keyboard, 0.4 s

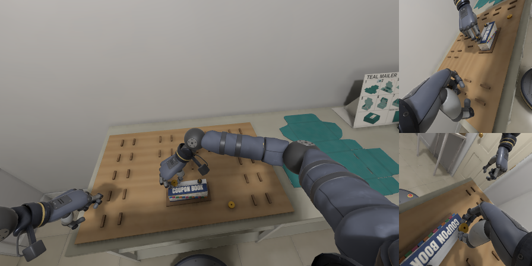R -100 598 286, 1 100 0, -90 1 -44, 17, tips 16 29 124, 24 60 125, 6 61 125, -10 40 63, -21 39 56. L -355 564 164, 0 100 0, -53 0 -85, 18, tips 17 -24 106, 17 -70 108, 6 -44 74, -10 -41 66, -21 -39 60. Base. Camera 1550, 0 73 68, 100 0 0

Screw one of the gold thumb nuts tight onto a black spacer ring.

R> e40 x15 index 0 -1 -1 ring 0 0 -3 little 0 1 -2
